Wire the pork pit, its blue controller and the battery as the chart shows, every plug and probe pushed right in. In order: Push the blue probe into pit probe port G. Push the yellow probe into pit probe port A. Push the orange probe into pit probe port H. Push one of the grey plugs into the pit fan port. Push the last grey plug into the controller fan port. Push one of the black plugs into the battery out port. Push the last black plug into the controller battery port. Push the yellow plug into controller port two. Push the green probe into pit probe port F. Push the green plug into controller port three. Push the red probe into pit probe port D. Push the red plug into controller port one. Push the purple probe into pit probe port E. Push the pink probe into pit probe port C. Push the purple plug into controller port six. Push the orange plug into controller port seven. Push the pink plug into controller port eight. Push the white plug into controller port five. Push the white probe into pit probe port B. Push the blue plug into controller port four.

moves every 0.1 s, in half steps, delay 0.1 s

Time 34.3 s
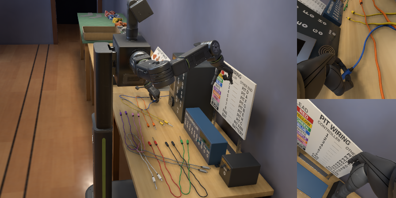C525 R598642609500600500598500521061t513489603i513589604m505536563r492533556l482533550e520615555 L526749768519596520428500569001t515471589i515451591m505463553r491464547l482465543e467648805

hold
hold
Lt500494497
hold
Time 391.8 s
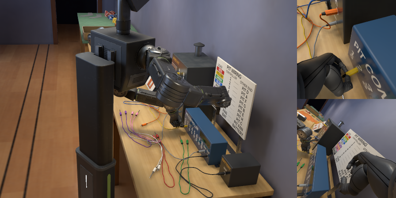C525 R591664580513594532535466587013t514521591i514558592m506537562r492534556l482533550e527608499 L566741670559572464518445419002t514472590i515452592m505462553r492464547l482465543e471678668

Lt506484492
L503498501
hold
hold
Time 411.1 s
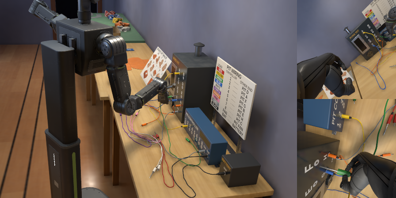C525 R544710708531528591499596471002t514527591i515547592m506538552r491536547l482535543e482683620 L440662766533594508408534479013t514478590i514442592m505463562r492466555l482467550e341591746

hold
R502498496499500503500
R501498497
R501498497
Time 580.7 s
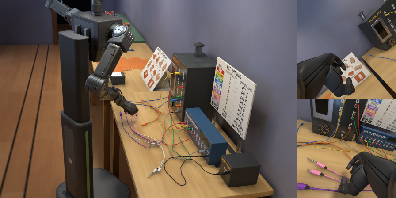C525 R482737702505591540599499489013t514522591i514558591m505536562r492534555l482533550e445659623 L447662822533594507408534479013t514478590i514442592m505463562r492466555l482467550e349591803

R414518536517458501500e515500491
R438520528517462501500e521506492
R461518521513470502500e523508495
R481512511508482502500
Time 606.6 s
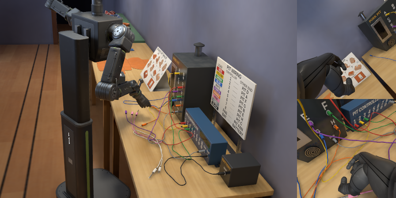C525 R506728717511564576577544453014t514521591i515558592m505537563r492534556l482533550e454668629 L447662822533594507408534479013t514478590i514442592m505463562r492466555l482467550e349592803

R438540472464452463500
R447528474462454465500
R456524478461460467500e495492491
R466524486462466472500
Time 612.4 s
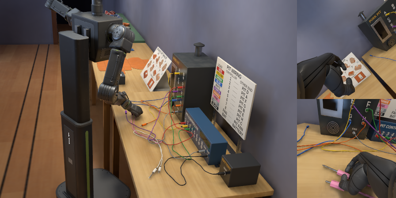C525 R496749721507587550599501483004t516526590i515549592m505538553r492534548l482535543e457675639 L447662822533594507408534479013t514478590i514442592m505463562r492466555l482467550e349592803

Rt500497500i500503500
Rt499495501i499506500m500500501r500500501l500500501
Rt498495501m500499504r500500503l500499501
Rm500498506r500499503l500498504
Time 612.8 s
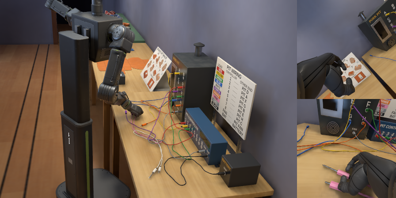C525 R496749721507586550599501483012t516522591i515554592m505538555r492534549l482535544e457675639 L447662822533594507408534479013t514478590i514442592m505463562r492466555l482467550e349592803

Rt497498500m500499506r500500505l500499503
Ri500500499m500500505
Rl500500501
R502504499t497500500r500500502l500500501
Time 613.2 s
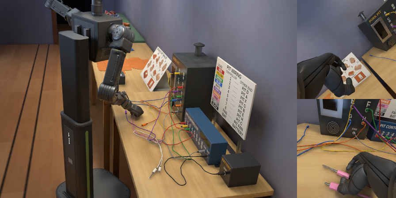C525 R496749721507587550599501483013t515520590i514555591m505536561r492534554l482533547e457675639 L447662822533594507408534479013t514478590i514442592m505463562r492466555l482467550e349592803

R501512497m500500501l500500501
R498522497499500498500t498502500i500498500l501499503
R498522497t499504500i501495500
Rt498504501
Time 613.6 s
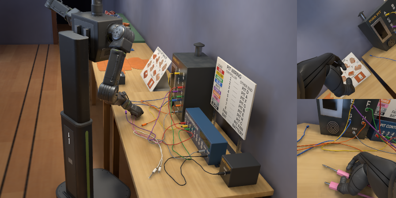C525 R495750721507586550599502483010t518523589i515553591m505536562r492534556l482532550e457675639 L447662822533594508408534479013t514478590i514442592m505463562r492466555l482467550e349592803

Rt496504501i500495500
Ri500495500
Rt495502502i500495500
Rt495502502i500495500
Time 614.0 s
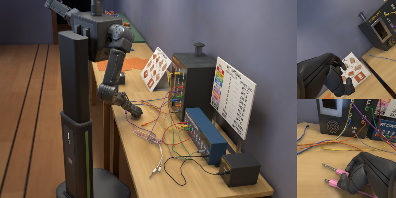C525 R495750721506586550599502483002t519527588i515548592m505536562r492534556l482532550e458675639 L447662822533594508408534479013t514478590i514442592m505463562r492466555l482467550e349592803

Rt495499502i500499499
Rt496501500i501496497m500500498r500500498l500501499
R503516501t496502500i501495496m500500497l501500498
Rr500500497l501500498
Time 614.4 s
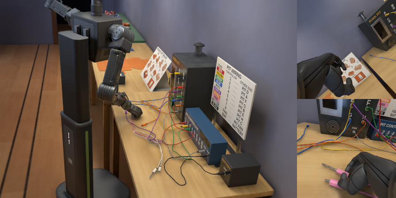C525 R495750721507586550599502483002t520528588i515548592m505536560r492534554l482533549e458675639 L447662822533594508408534479013t514478590i514442592m505463562r492466555l482467550e349592803

Ri501495497m500500497l501500498
Rr500500498l500500498
Rm500500497r500500498l500500498
hold
Rm500500497r500500498l500500498
hold
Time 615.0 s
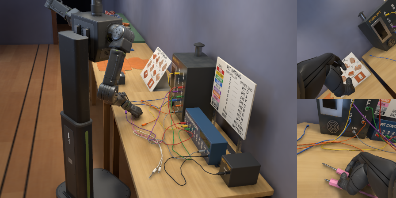C525 R495750721507586550599502484002t520528588i515548592m505536555r492533550l482533545e458675639 L447662822533594508408534479013t514478590i514442592m505463562r492466555l482467550e349592803

Rm500500498r500500498l500501498
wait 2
R506508499m500501499r500501499l500501499
R511504498500500500500
R518502496
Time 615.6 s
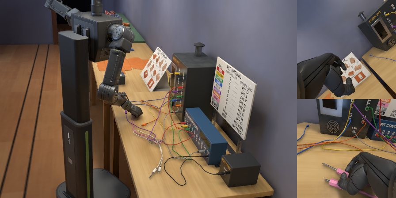C525 R496750721506586550599502483003t520527589i515548592m505537553r492534548l482534543e458675639 L447662822533594508408534479013t514478590i514442592m505463562r492466555l482467550e349592803

R525500494
R529502494t496504499i501496498r499501499l500501500
R526502493t497506498i501495499
R520502495
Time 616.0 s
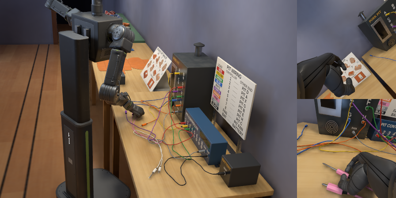C525 R499750720506586550599502484004t517526590i516547591m505537553r491535547l482535543e460676638 L447662822533594508408534479013t514478590i514442592m505463562r492466555l482467550e349592803

hold
hold
Rt500505498i500497498r500501500
Rt500503499i500498499m500500502r500500501l501499501
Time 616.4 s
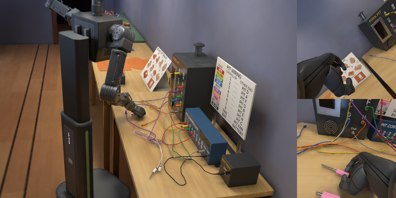C525 R501750720507586550599502484003t516526590i516547592m505537553r491535547l482535543e460676638 L447662822533594507408534479013t514478590i514442592m505463562r492466555l482467550e349591803

Rm500500503r500500502l501499502
Rr500500502
Rt500501499i500499499m500500501r500500501
Rt500500499i500499500m500500498r500500499l500500499
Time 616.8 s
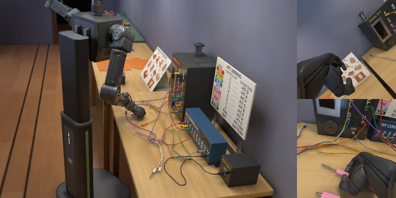C525 R501750720507586550599502484003t516526590i515547592m505537556r491535549l482534545e460676638 L447662822533594507408534479013t514478590i514442592m505463562r492466555l482467550e349592803

Rt500499500i500501500m500500498
Rt500498500i500502500
Rt500497501i500503500r500500499l500501499
Rt500497500i500503500
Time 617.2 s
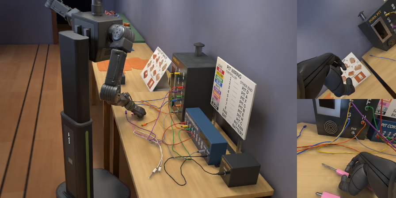C525 R501750720507586550599502484006t516524590i515549592m505537554r491535548l482535543e460676638 L448662822533594507408534479013t514478590i514442592m505463562r492466555l482467550e349592803

Rt499498500i499506499m500499504r500500502l500500502
Rt499501500m500499506
Rm500499506r500499505l500499503
Ri500501500m500500504r500500503
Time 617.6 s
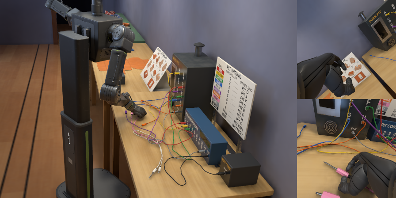C525 R501750720507586550599502484009t515524590i515555591m505536559r491535551l482534546e460676638 L448662822533594507408534479013t514478590i514442592m505463562r492466555l482467550e349592803

Rt499497500i499503500m500500503r500500503l501498503
Ri500503500
Rr500500502l501499502
R502502499
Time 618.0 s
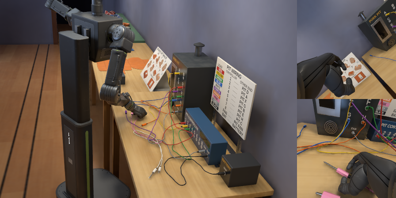C525 R501750720507586550599502484013t514521590i514558591m505536562r492534554l482533549e460676638 L448662822533594507408534479013t514478590i514442592m505463562r492466555l482467550e349592803

Rl500500501
Rr500499501l500500501
R501502497
hold
R499502498
R499502498
hold
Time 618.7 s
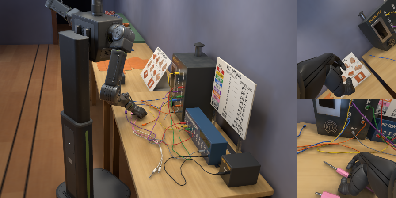C525 R501751720507586550599502484014t514521590i514558591m505536562r492534556l482533550e460676638 L448662822533594507408534479013t514478590i514442592m505463562r492466555l482467550e349592803

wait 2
R500500500500508500500
R500502500499514498500
R498502501501520497500e483508522
R497502502500520496500
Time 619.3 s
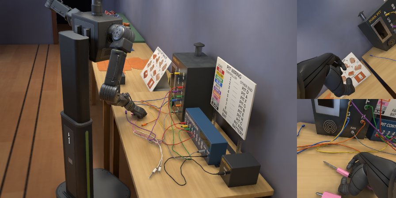C525 R501751720509587549598501479014t514521590i514558591m505536562r492534556l482533550e458676640 L448662822533594508408534479013t514478590i514442592m505463562r492466555l482467550e349592803

R498502501501516497500e495506515
R499502498
hold
hold
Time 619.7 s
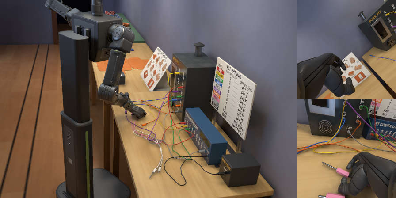C525 R500751721515586548596500471014t514521590i515558591m505536562r492534555l482533550e458677642 L447662822533594507408534479013t514478590i514442592m505463562r492466555l482467550e349592803

hold
hold
Rt500501500
Rt500505500i500495500
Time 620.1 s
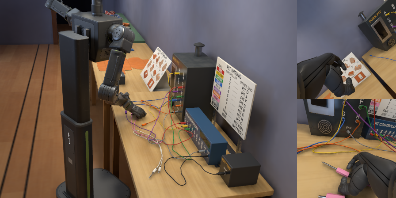C525 R500751720515586548596500471014t514521590i515558591m505536562r492534555l482533550e458677642 L447662822533594507408534479013t514478590i514442592m505463562r492466555l482467550e349592803

R502500499e511502498
Re515502498
Ri501495500
Rt500502500
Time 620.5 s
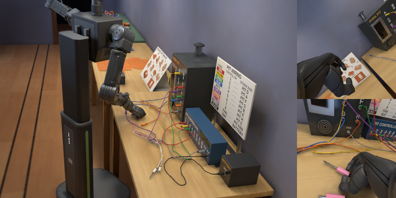C525 R501751721515586548596500471006t515525590i515552591m505536562r492534555l482533550e459677642 L447662822533594507408534479013t514478590i514442592m505463562r492466555l482467550e349592803

Ri500495500
Rt500499500i500495500
Rt500500499i500499500
Rt501504499i501496498m500501499r500500498l500500499
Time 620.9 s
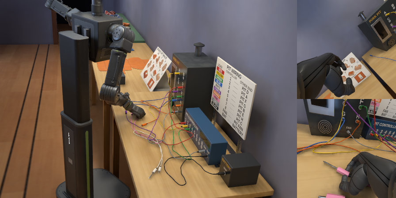C525 R501751721515586548596500471005t514525590i515548592m505536562r492534555l482533550e459677642 L447662822533594507408534479013t514478590i514442592m505463562r492466555l482467550e349592803

Rt501506498m500500497l500500498
Rt500503499i500497498r500500497
Rt500503499i500498499m500500497l501500498
Rr500500498l501501498
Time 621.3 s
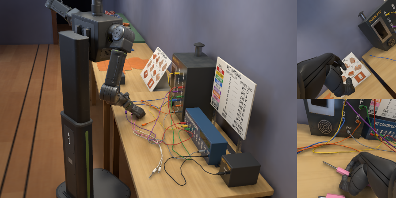C525 R501751721515586548596500471003t515526590i515548591m505536559r492534553l482533548e460677642 L448662822533594507408534479013t514478590i514442592m505463562r492466555l482467550e349592803

Rm500501498r500501498l500501499
hold
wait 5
R501492497502502503500t501505498i501495498l500500499
R501484495504504507500t501508497i502493496m500500498r500501498l500501498
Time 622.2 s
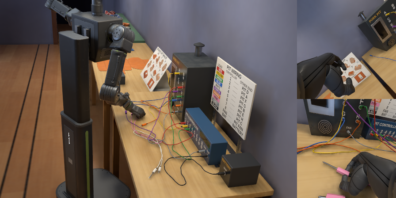C525 R501751721515586548596500471004t515527590i515548592m505537557r492534551l482534546e459677642 L448662822533594507408534479013t514478590i514442592m505463562r492466555l482467550e349592803

R503468493510506513500
R505454490517510516500t501508497i501492496m500500498r500500498l501501498
R507440489522512521500m500500498r500501498l500501498
R509428488527516526500t501509496i501491495
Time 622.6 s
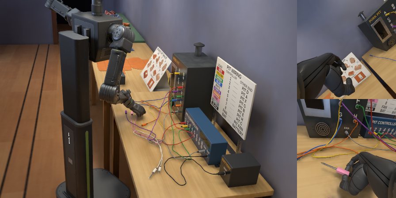C525 R501744720510583554594511466003t514527590i516548591m506537555r492535548l482535544e459675637 L448662822533594507408534479013t514478590i514442592m505463562r492466555l482467550e349592803

R515416482530518531500t501511495i502490494m500500498e515470444
R523404477535522535500t502513494i502488493e526464435
R535394469537526538500t503514493i502487492e539456429
R545388463537528541500t503515492i502485490e548450429
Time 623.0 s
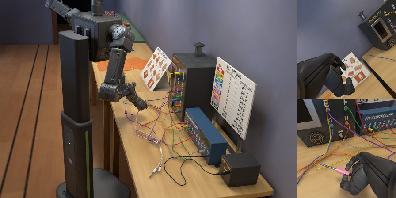C525 R504729717502573568585535460002t514528590i516547591m506537553r492536547l481535543e462669627 L447662822533594507408534479013t514478590i514442592m505463562r492466555l482467550e349592803

R556388461535528542500t503516491e559448431
R563390462535528542500e567446436
R574394467535530542500t503516492e572448445
R580402475538530543500e573450455
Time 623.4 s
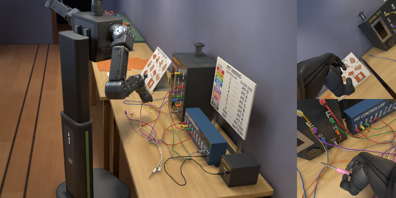C525 R514711711499559581566561456002t514528590i516547591m506537553r492536547l481535543e473661616 L448662822533594507408534479013t514478590i514442592m505463562r492466555l482467550e349592803

R587416489539532542500e569464472
R589430504541534541500e563480488
R590446520543534540500
R582460532544534539500
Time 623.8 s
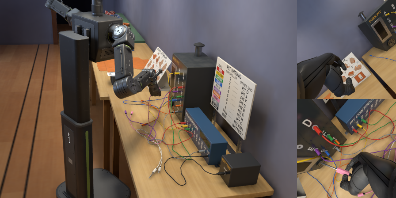C525 R529698711504539592541584463002t514528590i516547591m506537553r492536547l481535543e483656613 L448662822533594508408534479013t514478590i514442592m505463562r492466555l482467550e349592803

R568474543546536537500
R551482549545536536500
R526490554544536534500
R506494560541534533500e446572573
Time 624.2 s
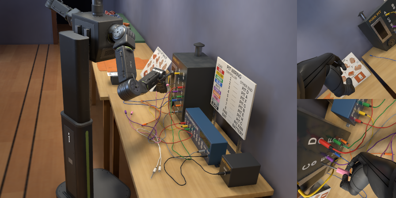C525 R539693719517517597515597481002t514528590i516547591m506537553r492536547l481535543e485663620 L448662822533594508408534479013t514478590i514442592m505463562r492466555l482467550e349592803

R494498555534528526500e434568575
R490502546526522519500t502512494i502488493m500501500r500500499e438556571
R492502529t501508497i501492496e460532545
Re480516524
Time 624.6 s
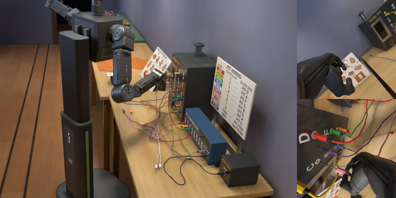C525 R538693727529504596501600496002t514528590i516547592m506538553r492536547l481535543e475673631 L448662822533594508408534479013t514478590i514442592m505463562r492466555l482467550e349592803

hold
hold
hold
hold
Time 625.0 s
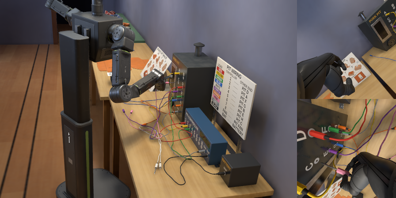C525 R538693728530503595500600496003t514528590i515547592m506538553r492536547l481535543e475674632 L448662822533594508408534479013t514478590i514442592m505463562r492466555l482467550e349592803

hold
hold
hold
R500500493
R504500488
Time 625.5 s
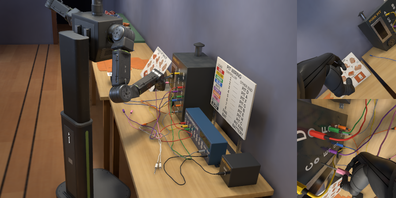C525 R538693728530503595501600496003t514528590i515547592m506538553r492536547l481535543e475673632 L448662822533594507408534479013t514478590i514442592m505463562r492466555l482467550e349592803

R511500487500496504500
R519502489499492505500
R518502496500490507500
R515500505499492505500
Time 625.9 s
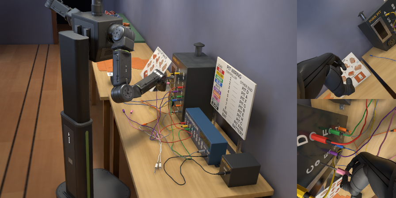C525 R540694726526504596498600496003t514528590i515547592m506538553r492536547l481535543e479672630 L448662822533594508408534479013t514478590i514442592m505463562r492466555l482467550e349592803

R507500512
R499498514
hold
hold
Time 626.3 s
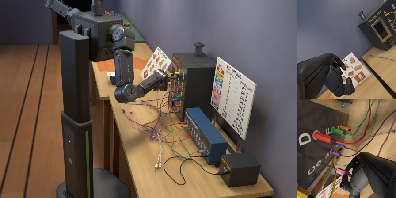C525 R541694728524505597497600495003t514528590i515547592m506538553r492536547l481535543e481673631 L448662822533594508408534479013t514478590i514442592m505463562r492466555l482467550e349592803

hold
hold
hold
hold
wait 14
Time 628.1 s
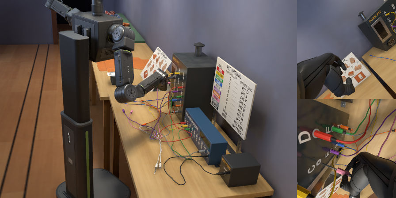C525 R541694728524505597497600495003t514528590i515547592m506538553r492536547l481535543e481673631 L448662822533594508408534479013t514478590i514442592m505463562r492466555l482467550e349592803

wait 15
R499498494499498503500
R495498489
R495496480500496504500
R495494473
R499490468499498503500
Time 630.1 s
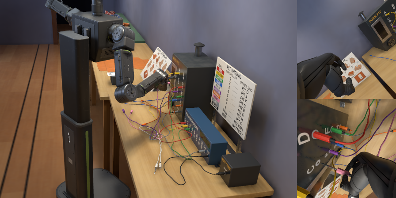C525 R540693727523506597495600495003t514528590i515547592m506538553r492536547l481535543e481671629 L448662822533594507408534479013t514478590i514442592m505463562r492466555l482467550e349592803

R504490467
R509488473
R511488479
R512488488
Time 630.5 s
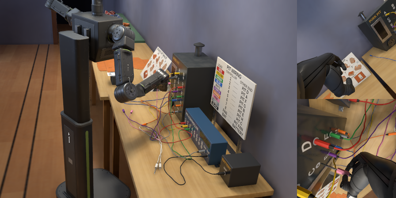C525 R541692722522506597494600495003t514528590i515547592m506538553r492536547l481535543e482669626 L448662822533594508408534479013t514478590i514442592m505463562r492466555l482467550e349592803

R509490495
R506492499
hold
hold
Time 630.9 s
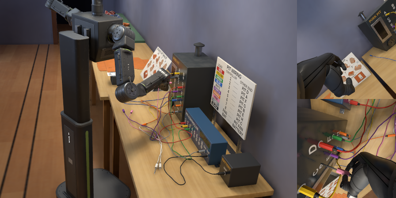C525 R542690721522507597494600495003t514528590i515547592m506538553r492536547l481535543e483668625 L448662822533594508408534479013t514478590i514442592m505463562r492466555l482467550e349592803

hold
hold
R498500504
R496502509
R494502518
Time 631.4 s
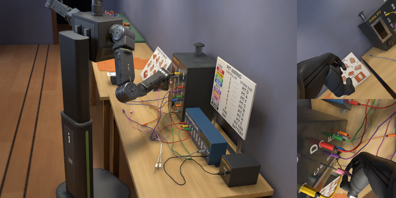C525 R542690722522506597494600495003t514528590i515547592m506538553r492536547l481535543e483669626 L448662822533594508408534479013t514478590i514442592m505463562r492466555l482467550e349592803

R493502523
R493504527
R493504527
R494510520
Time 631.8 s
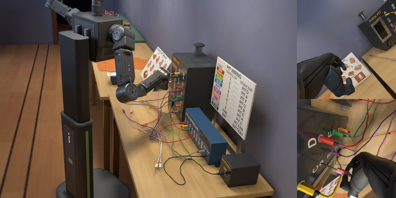C525 R541691726522506597494600495003t514528590i515547592m506538553r492536547l481535543e483671629 L448662822533594508408534479013t514478590i514442592m505463562r492466555l482467550e349592803

R494514513e502506508
R495514508
R496512505
hold
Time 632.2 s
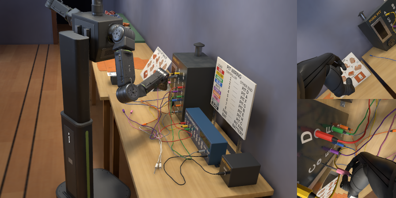C525 R541693728522506597494600495003t514528590i515547592m506538553r492536547l481535543e483672630 L448662822533594508408534479013t514478590i514442592m505463562r492466555l482467550e349592803

R497504499
hold
hold
hold
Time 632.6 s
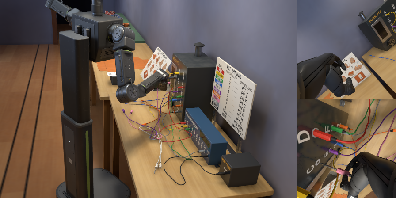C525 R540694728522506597494600495003t514528590i515547592m506538553r492536547l481535543e483672630 L448662822533594508408534479013t514478590i514442592m505463562r492466555l482467550e349592803

hold
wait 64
R502500499502502499500
hold
R502500499501504497500
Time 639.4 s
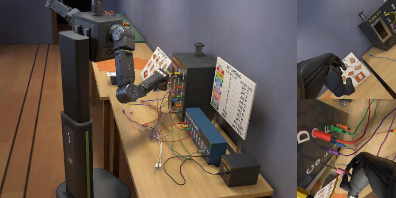C525 R540694728523506597495600495003t514528590i515547592m506538553r492536547l481535543e483672630 L448662822533594508408534479013t514478590i514442592m505463562r492466555l482467550e349592803

hold
hold
hold
hold
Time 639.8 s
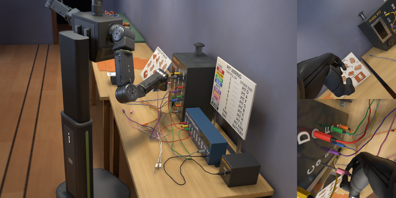C525 R541694728524506597496600495003t514528590i515547592m506538553r492536547l481535543e482672631 L448662822533594508408534479013t514478590i514442592m505463562r492466555l482467550e349592803

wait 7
R503500501
R504500502499498503500
R507500503
R508500502
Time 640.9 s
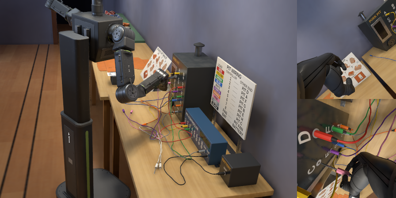C525 R541694729523506597495600495003t514528590i515547592m506538553r492536547l481535543e483673631 L448662822533594508408534479013t514478590i514442592m505463562r492466555l482467550e349592803

R508500502
R507498500
Rt502509496i502491495
Rt503511495i502489494
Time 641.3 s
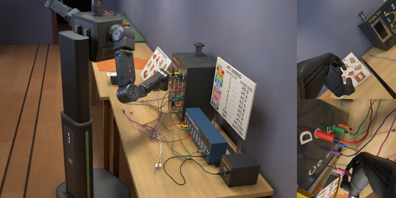C525 R542694729523506597494600495003t513528590i516548592m506538553r492536547l481535543e484673632 L447662822533594508408534479013t514478590i514442592m505463562r492466555l482467550e349592803

Rt503513494i502488493
R505500501t503514493i501486492
Rt503516492i501485490
Rt503517491i502484489
